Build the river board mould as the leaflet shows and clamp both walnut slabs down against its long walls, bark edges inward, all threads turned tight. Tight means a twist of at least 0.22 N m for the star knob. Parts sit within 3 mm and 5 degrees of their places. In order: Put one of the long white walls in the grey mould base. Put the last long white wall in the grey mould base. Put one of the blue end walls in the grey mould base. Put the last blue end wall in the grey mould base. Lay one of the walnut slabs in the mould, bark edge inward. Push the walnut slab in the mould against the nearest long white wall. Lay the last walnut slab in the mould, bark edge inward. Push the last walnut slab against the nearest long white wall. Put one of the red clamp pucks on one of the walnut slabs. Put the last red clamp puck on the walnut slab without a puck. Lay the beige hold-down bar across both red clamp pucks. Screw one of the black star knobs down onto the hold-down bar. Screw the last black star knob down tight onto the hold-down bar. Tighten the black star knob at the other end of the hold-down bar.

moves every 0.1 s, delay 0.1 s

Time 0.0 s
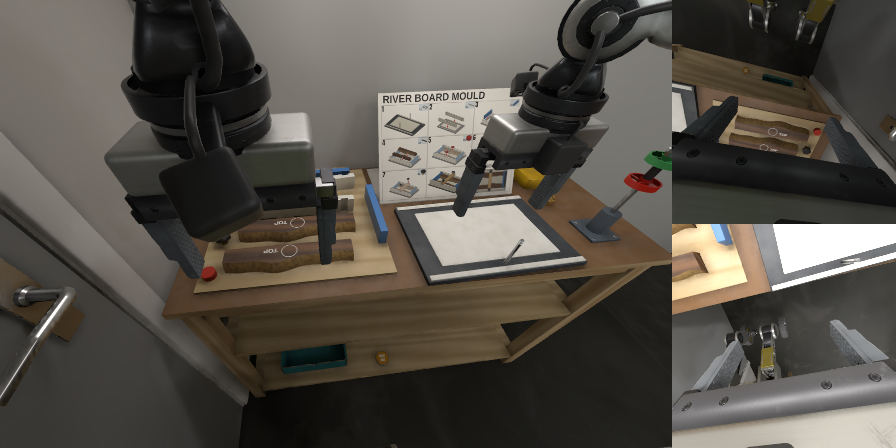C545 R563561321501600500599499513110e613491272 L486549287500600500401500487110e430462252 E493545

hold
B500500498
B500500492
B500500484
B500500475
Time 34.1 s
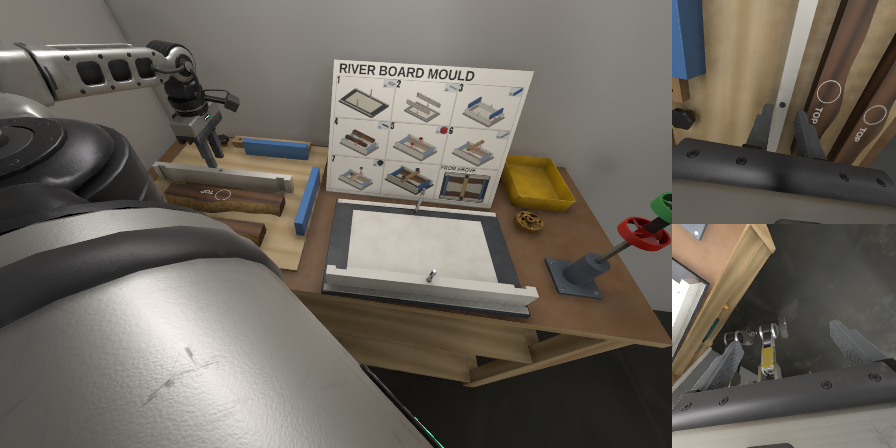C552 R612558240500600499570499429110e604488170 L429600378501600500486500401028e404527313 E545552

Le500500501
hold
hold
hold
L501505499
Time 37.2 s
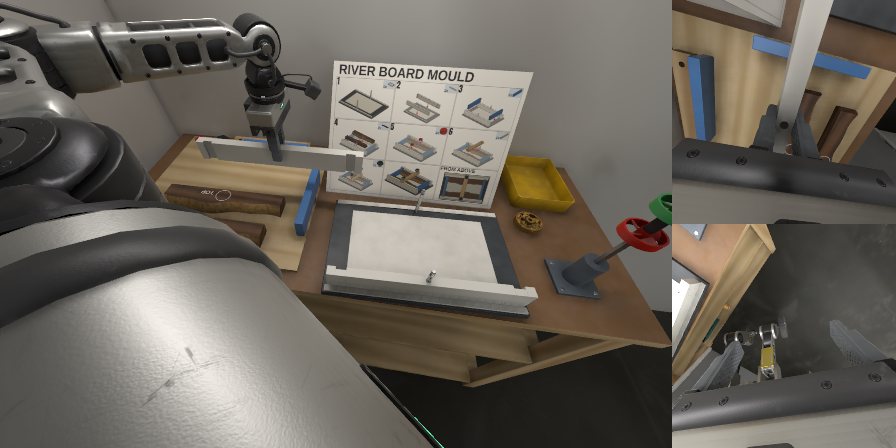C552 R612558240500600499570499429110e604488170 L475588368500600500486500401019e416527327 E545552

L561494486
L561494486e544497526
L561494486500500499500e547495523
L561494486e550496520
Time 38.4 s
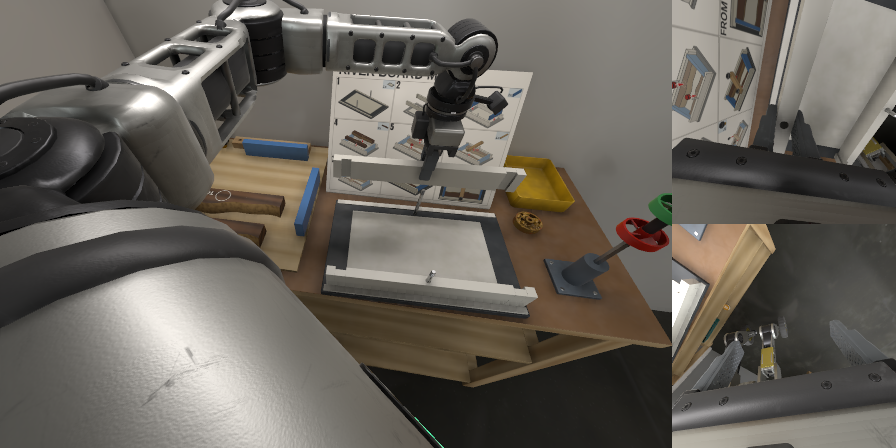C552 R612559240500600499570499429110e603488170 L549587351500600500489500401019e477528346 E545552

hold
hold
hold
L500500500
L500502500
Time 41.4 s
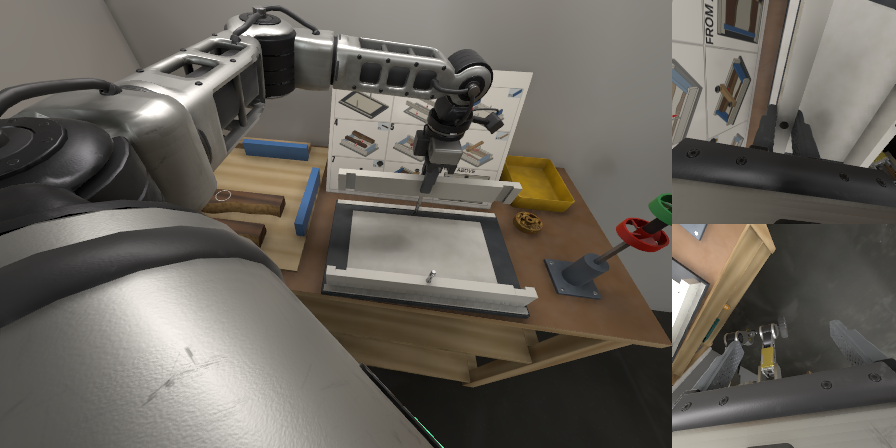C552 R612559240500600499570499429110e604488170 L551595351500600500488500401019e479531345 E545552

hold
L500501500
L500503500
hold
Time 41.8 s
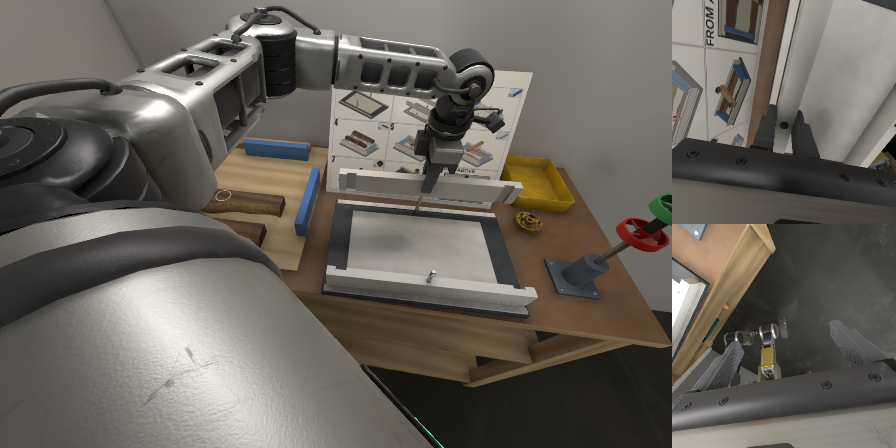C552 R612559240500600499570499429110e604488170 L551595351500600500488500401019e479531345 E545552

hold
hold
L499499500
L499497501
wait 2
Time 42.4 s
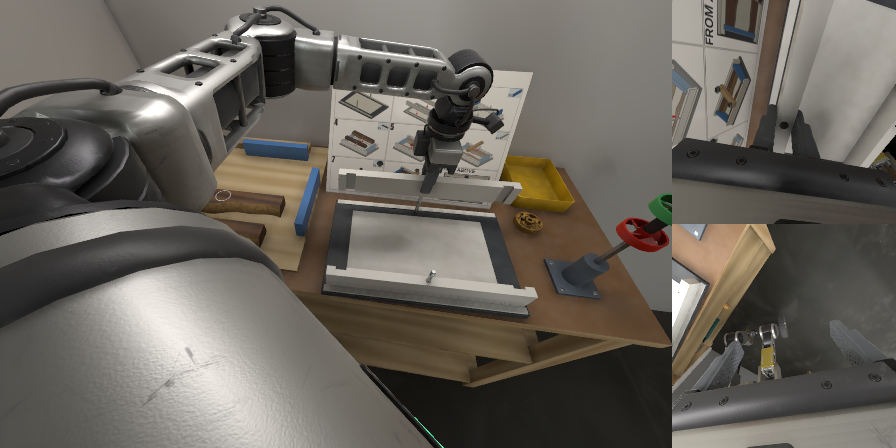C552 R612559240500600499570499429110e604488170 L551595351500600500488500401019e479531345 E545552

L500501501
L500503501
hold
hold
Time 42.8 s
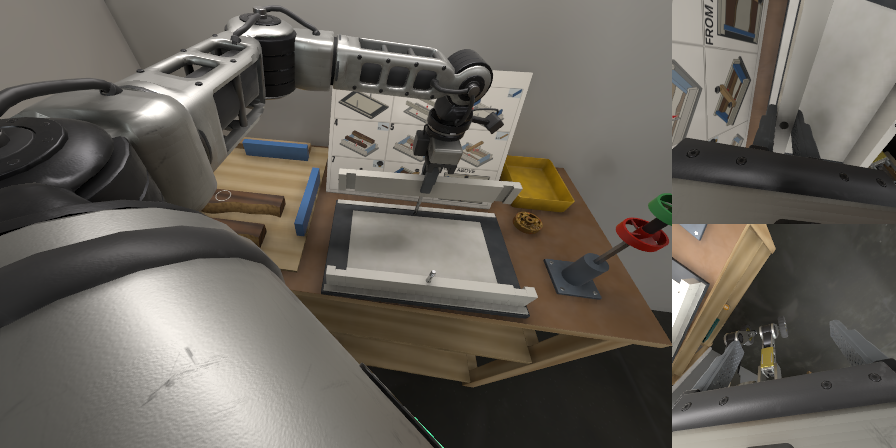C552 R612559240500600499570499429110e604488170 L551595351500600500488500401019e479531346 E545552

L500501500
L500499500
L500497499
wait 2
L500501500
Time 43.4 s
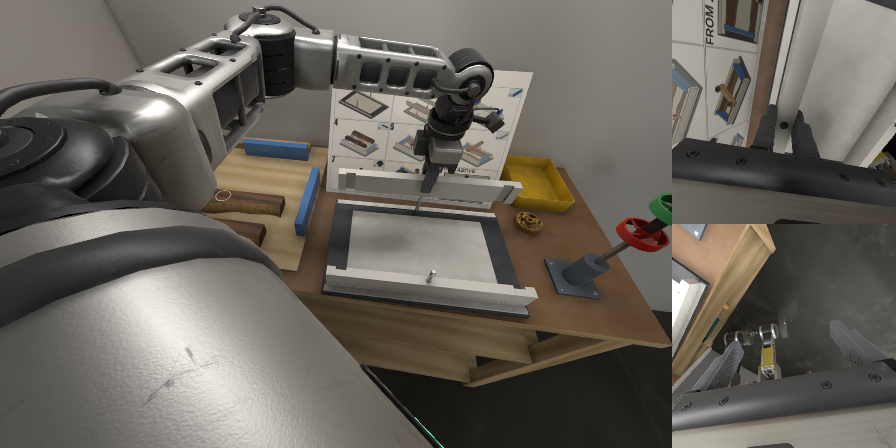C552 R612559240500600499570499429110e604488170 L551594351500600500488500401019e479531346 E545552

L500503500
hold
L500500500
hold
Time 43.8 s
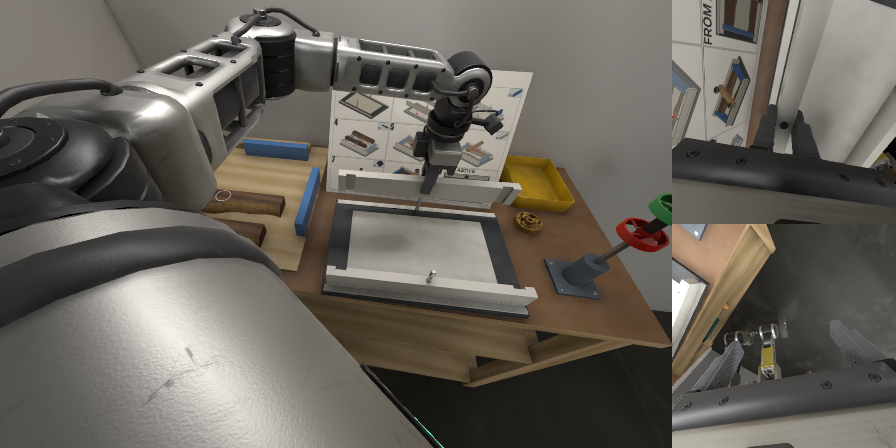C552 R612559240500600499570499429110e604488170 L551595351500600500488500401019e479532345 E545552

hold
L500505500
L500512500500501501500
L500519500
L500522500
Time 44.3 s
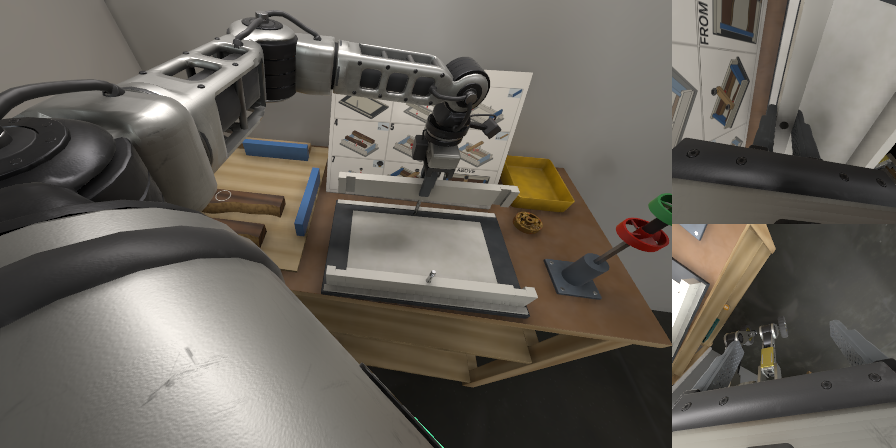C552 R612559240500600499570499429110e604488170 L551598351500600500488500401019e480533345 E545552

L500521500500500501500
L500518500500501501500
L500514500501501501500e505502499
L499510500
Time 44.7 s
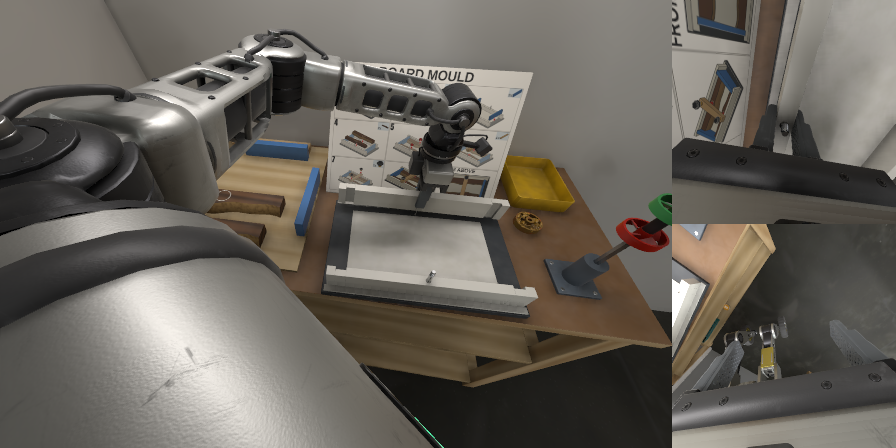C552 R612559240500600499570499429110e603488170 L551608351498600500487500401019e482537344 E545552

L500505500
L500502500500499501500
L500501500500498501500
L500501500
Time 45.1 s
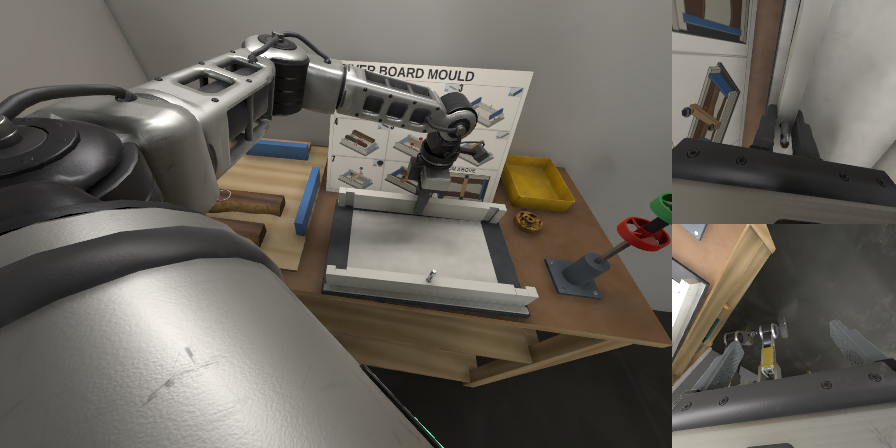C552 R612558240500600499570499429110e604488170 L551610351498600500487500401019e482537344 E545552

L500500500500499500500
L500500501500498500500
L500501501
L500502501500499500500
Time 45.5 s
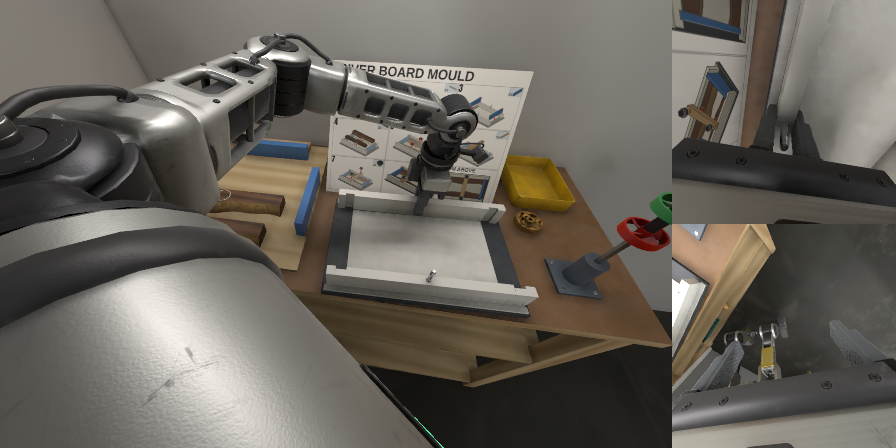C552 R612558240500600499570499429110e603488170 L551611351498600500488500401019e482537344 E545552

L500502500500500499500
L500502500500500499500
L500501500501500499500
hold
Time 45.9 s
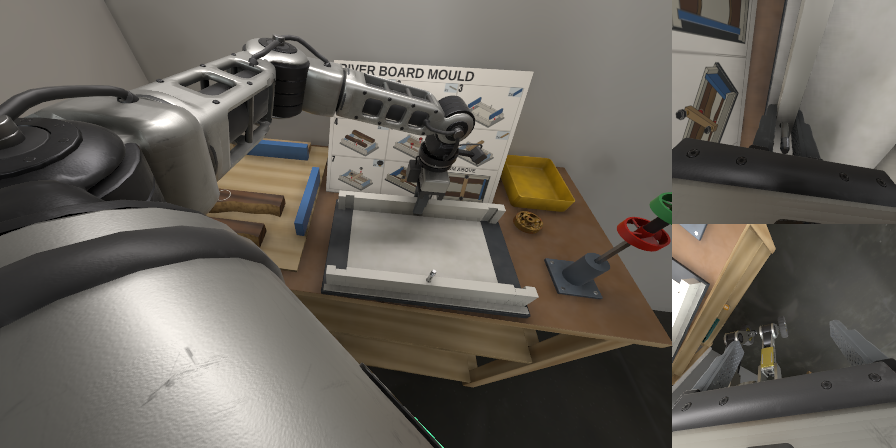C552 R612558240500600499570499429110e603488170 L551611351499600500488500401019e482538344 E545552

hold
L500499500500500500500
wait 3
L500500500500500500510
L500500500500500500509
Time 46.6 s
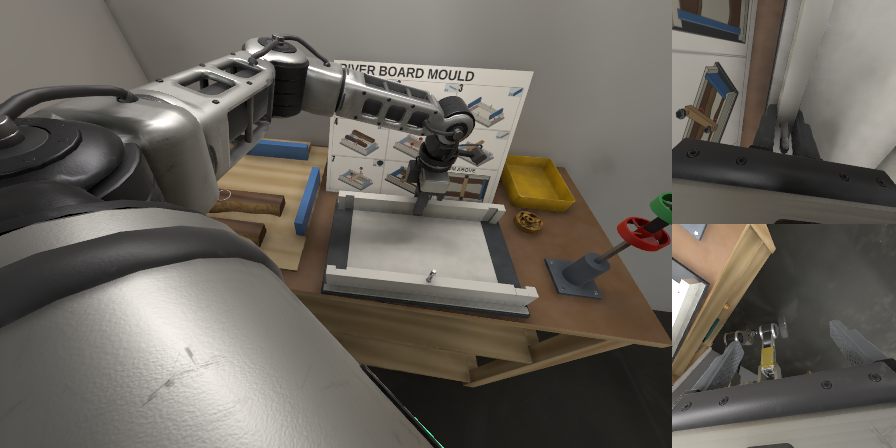C552 R612558240500600499570499429110e603488170 L551611351499600501488501401019e482537344 E545552

hold
hold
hold
L499494500
L496485501499500499500
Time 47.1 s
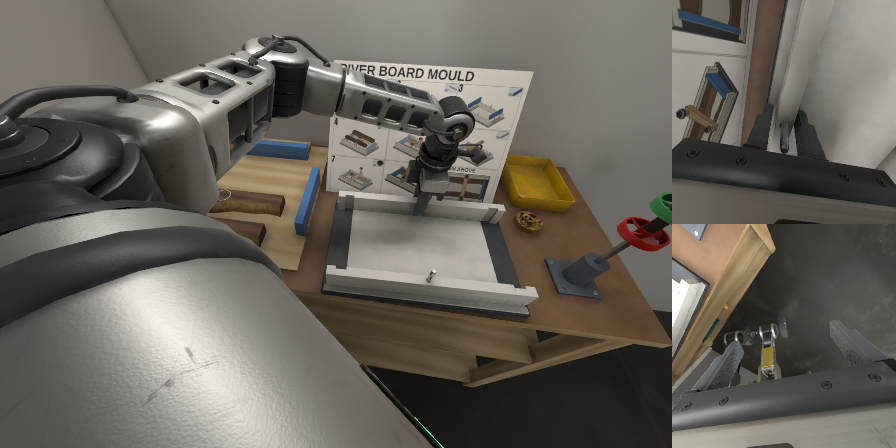C552 R612558240500600499570499429110e603488170 L551611351499600501488501401028e482537344 E545552

L481477505
L462474511500500500500
L447478515
L440484516
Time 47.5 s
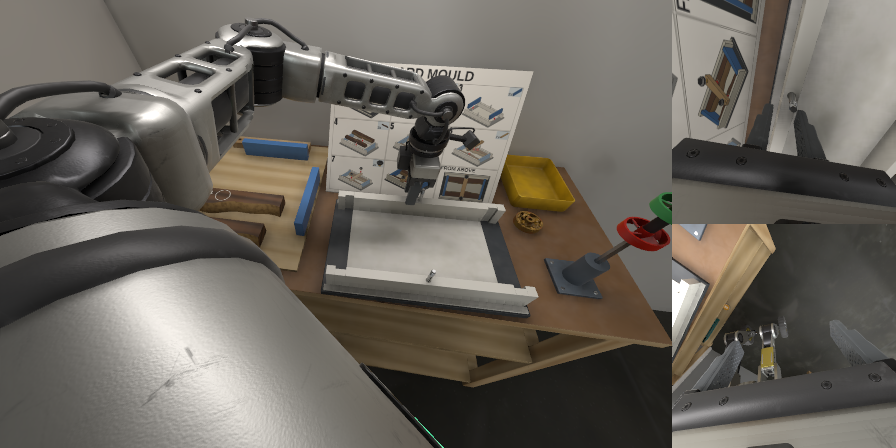C552 R612558240500600499570499429110e603488170 L539601354500600500488500401028e466532347 E545552

L437490517
L436492518500501500500
L437493520
L438494522
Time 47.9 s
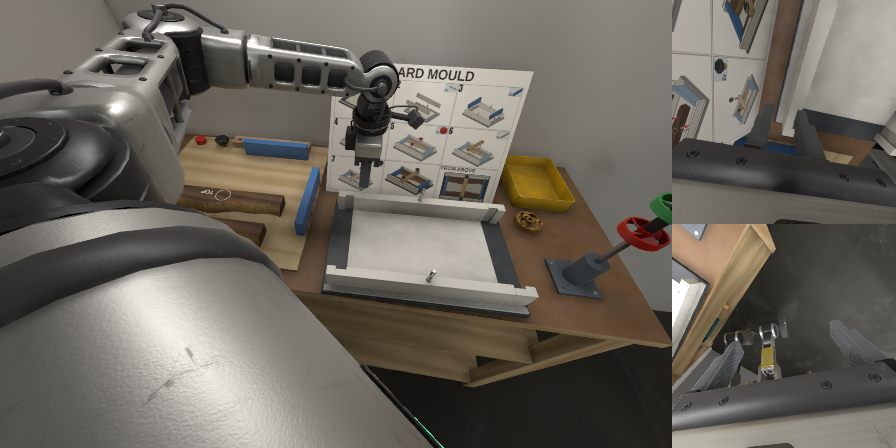C552 R612558240500600499570499429110e603488170 L515597360500600501487501401028e446530344 E545552

L439495526499501501500
L441494530
L446494537
L451494544
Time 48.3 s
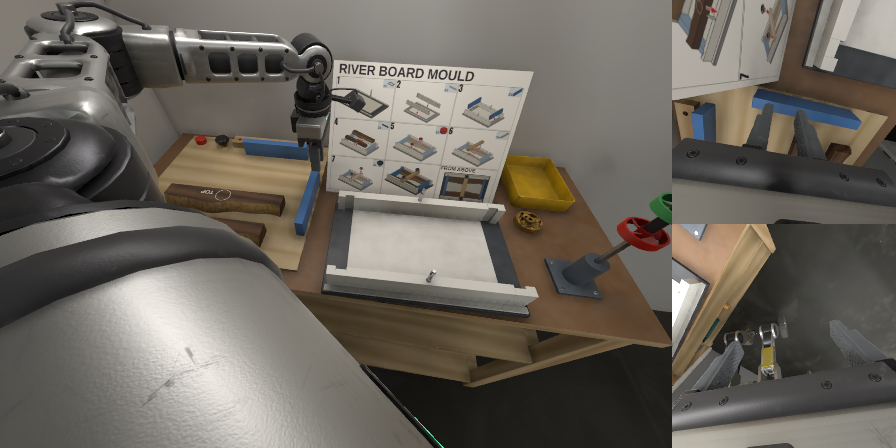C552 R612558240500600499570499429110e604488170 L486594373500600500486500401028e425528335 E545552

L461496552
L472498558501501500500e520499513
L482508556e531502518
L487520549e538507519
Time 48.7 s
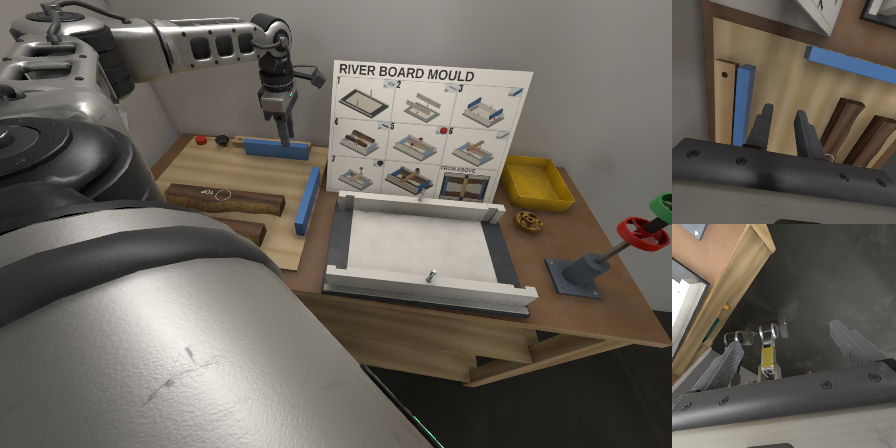C552 R612559240500600499570499429110e604488170 L470593396501600500486500401028e432529338 E545552

L492525533e532508514
L497524516e520509508
L500516505
hold
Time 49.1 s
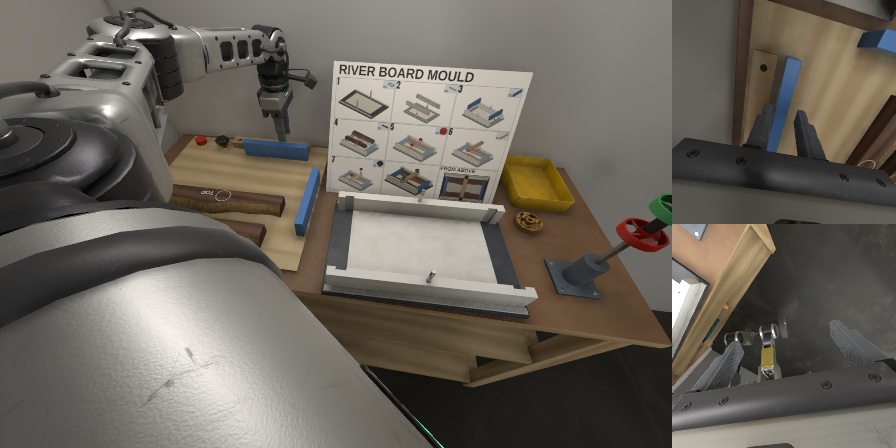C552 R612558240500600499570499429110e603488170 L467603408500600500486500401028e441532342 E545552

hold
hold
L500500500500500500495
hold
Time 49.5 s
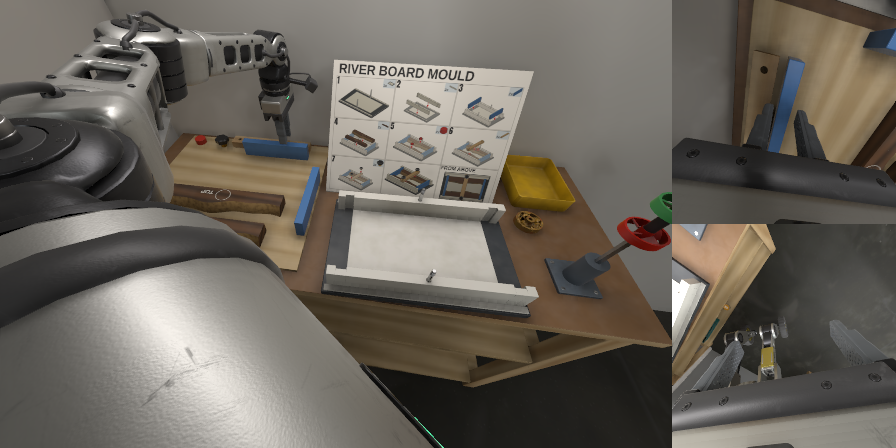C552 R612558240500600499570499429110e603488170 L467603408500600500485500401027e441532342 E545552

hold
L501505500
L501510499
L501516499
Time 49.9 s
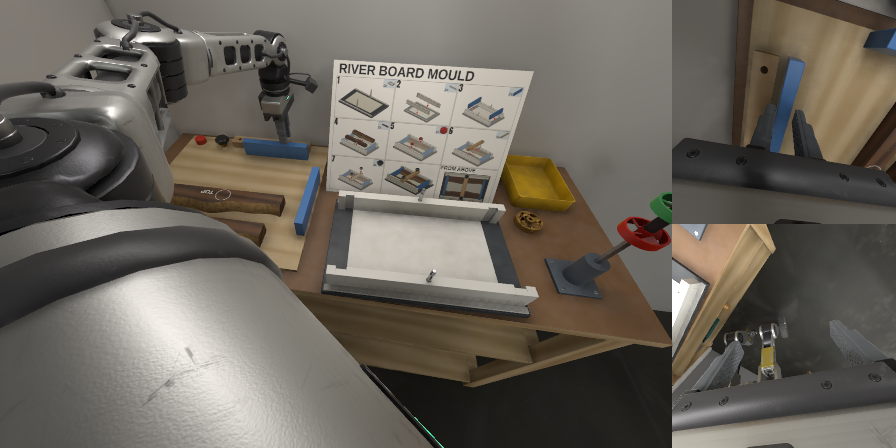C552 R612558240500600499570499429110e603488170 L467604408500600500486500401023e441532342 E545552

L500520499
L500518500
L500513500
L501507500
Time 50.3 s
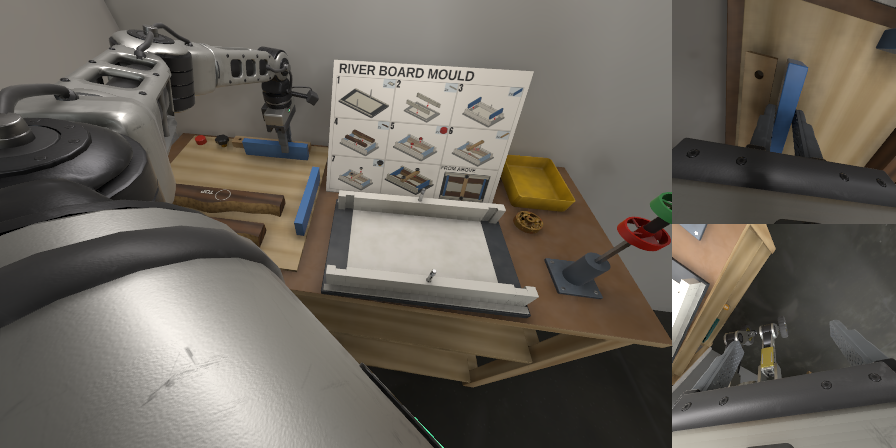C552 R612558240500600499570499429110e603488170 L467611407500600500486500401023e443535343 E545552

hold
hold
L500500500500500500477
hold
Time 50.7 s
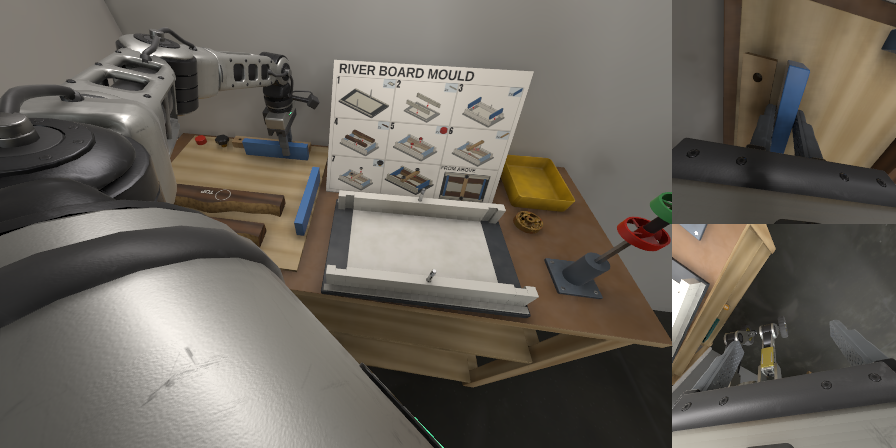C552 R612558240500600499570499429110e603488170 L468613407500600500486500401023e444536343 E545552

hold
hold
L500497500
L500488500
L500473501
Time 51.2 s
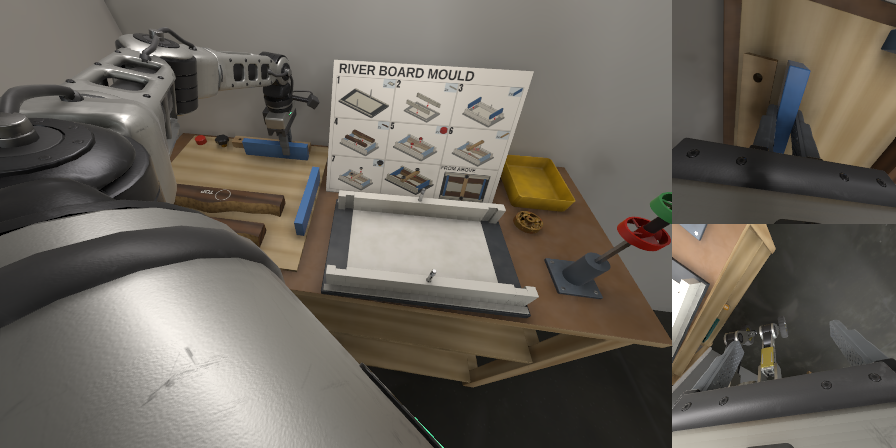C552 R612558240500600499570499429110e603488170 L468613407500600500485500401019e443536343 E545552

L500455500
L502444496
L507445486500498501500
L514456472499494501500
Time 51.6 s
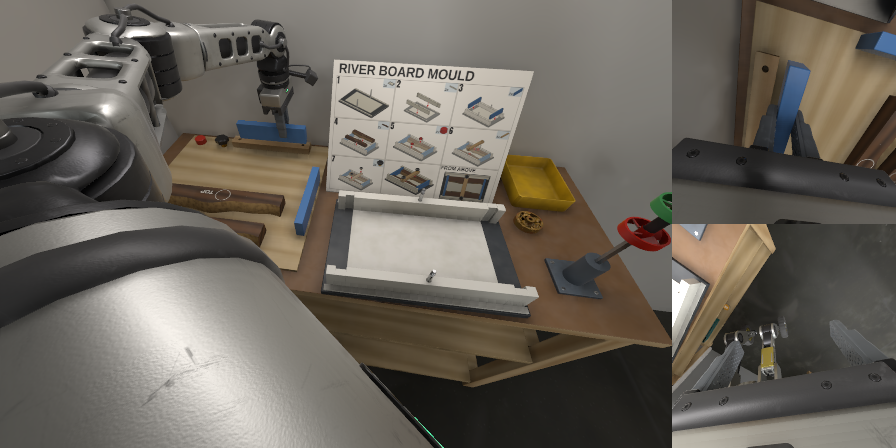C552 R612558240500600499570499429110e603488170 L468593406500600501486501401019e436528341 E545552

L522472457499490500500
L528486447500485500500
L533496443500481500500
L538502445499478500500
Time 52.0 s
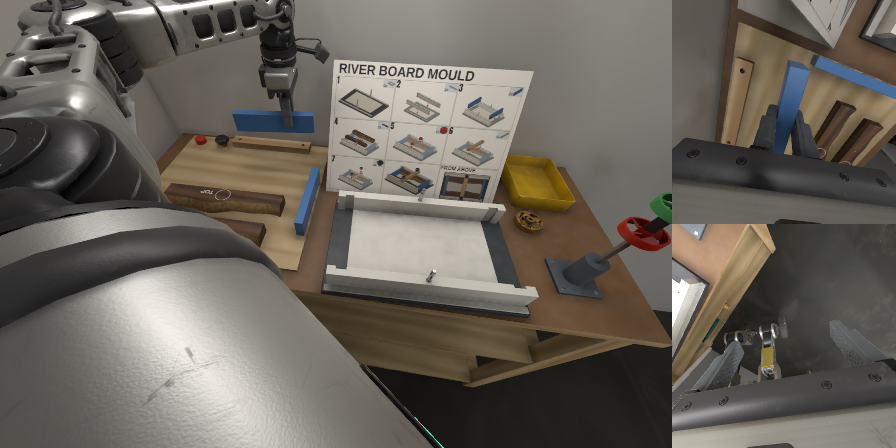C552 R612558240500600499570499429110e604488170 L477582390499600501500501400019e428526337 E545552

L544505449499476500500e507499504
L550505454499476499500e518497510
Re500498500 L554505459499476499500e528497515
L556506463499476500500e538500517
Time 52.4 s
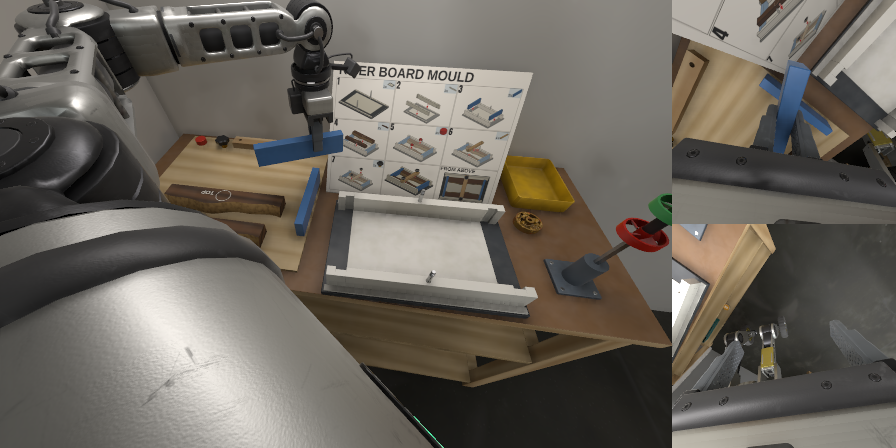C552 R612559240500600499570499429110e604488170 L495584369500600501534501406019e430527337 E545552

L558505468499476500500e545499517
L560504471499476500500
L561504473500476500500
L562504475500476500500
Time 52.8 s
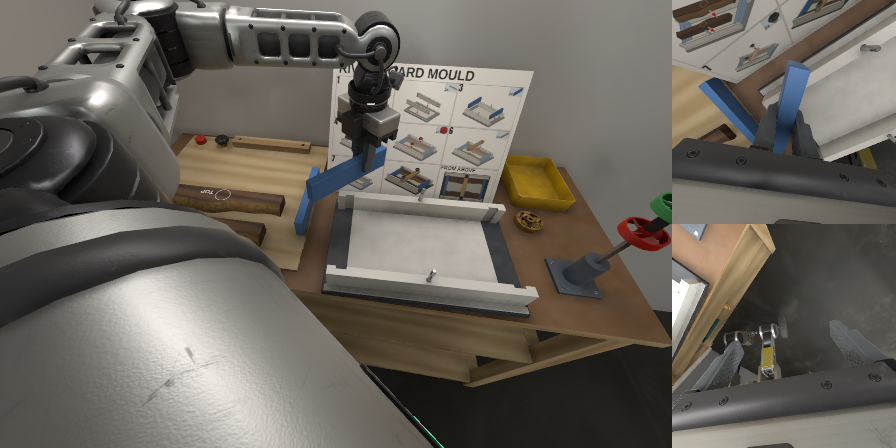C552 R612558240500600499570499429110e603488170 L523585353499600500568500426019e455526346 E545552

L562504477500476500500
L562504477500476500500
L562504478500476499500
L562504479500477499500
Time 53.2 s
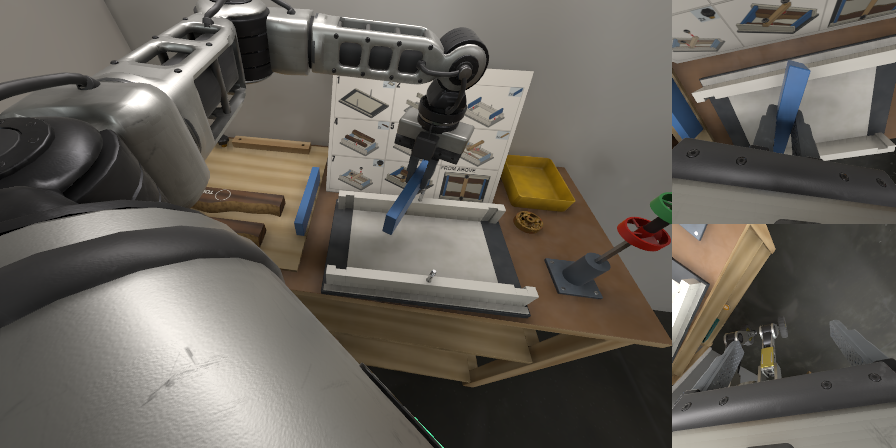C552 R612558240501600499570499429110e603488170 L547587344499600500587501451019e475527346 E545552

L562505479500479499500
L561508479500482500500
L558513480500487500500
L549516484500492499500
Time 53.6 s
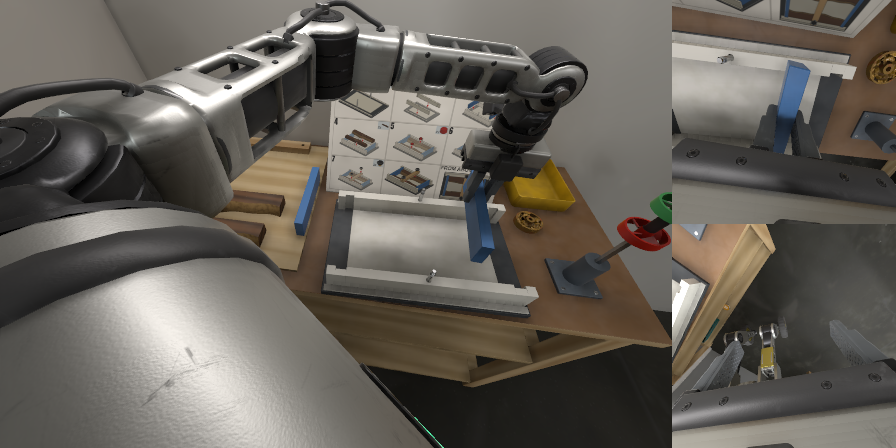C552 R612558240501600499570499429110e603488170 L573590335499600499598501480019e502529338 E545552

L532517490501496499500
L515515496
L505508500
hold
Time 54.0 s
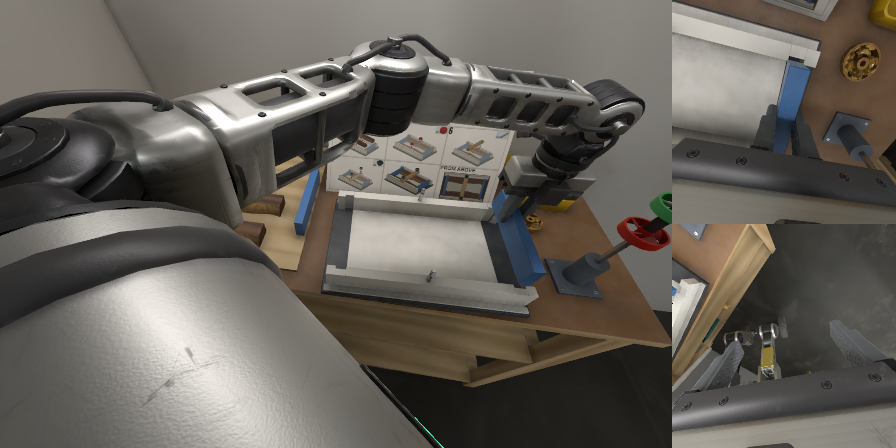C552 R612558240500600499570499429110e603488170 L588597330500600500599500488019e517533326 E545552

hold
L499500502499500495500
L499501503499500490500
L498502502500499490500
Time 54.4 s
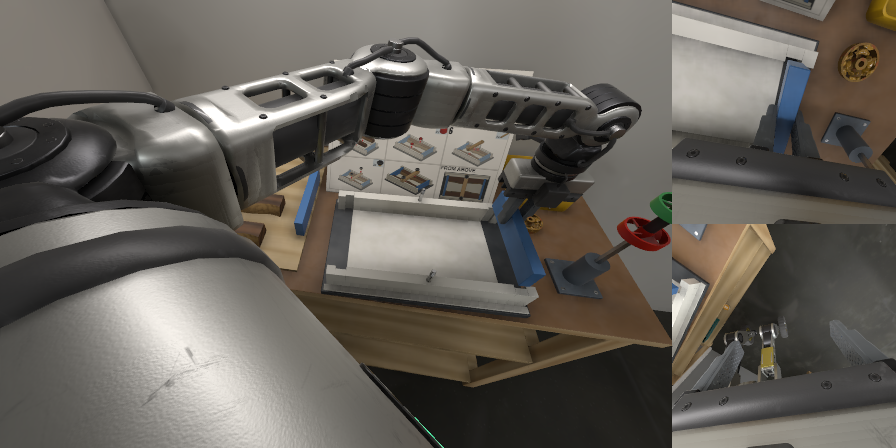C552 R612558240500600499570499429110e603488170 L589598330503600500599497488019e515534328 E545552

L499502500500499492500e484499512
L500503500499500495500
L500504500
L499504499
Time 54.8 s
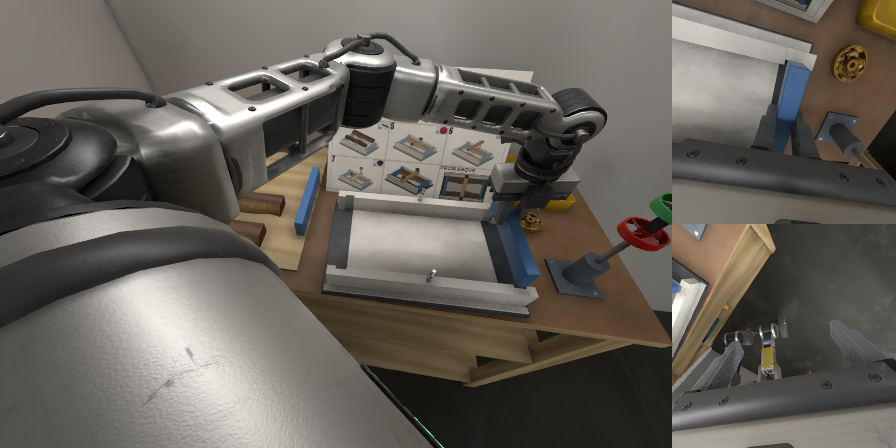C552 R612558240500600499570499429110e603488170 L588599331515599500598485489019e509534333 E545552

L500501498
L500500498499500500500
L500501499
L498501501499500500500
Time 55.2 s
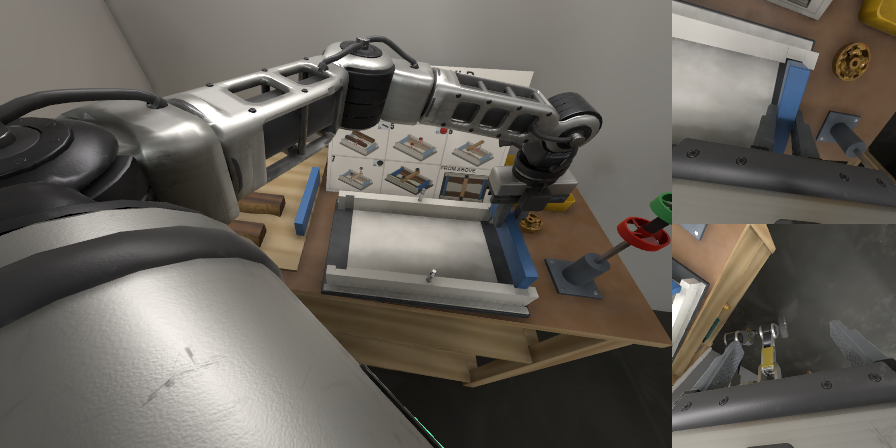C552 R612558240500600499570499429110e603488170 L588600330515599499598485488019e509535333 E545552

L497500501499500501500
L498501501500500504500
L500503500501500508500
L502505500501500510500
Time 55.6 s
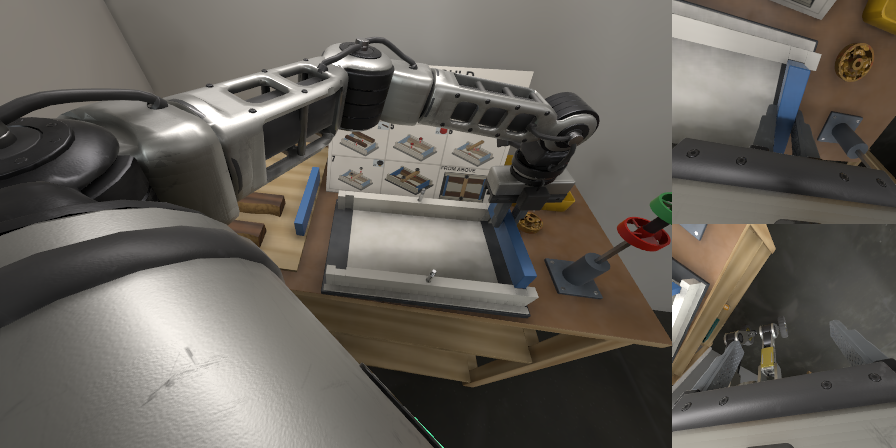C552 R612558240500600499570499429110e603488170 L588601330511599498599488488019e511535331 E545552

L502506500501500510500
L502503500501500506500
hold
L500499500
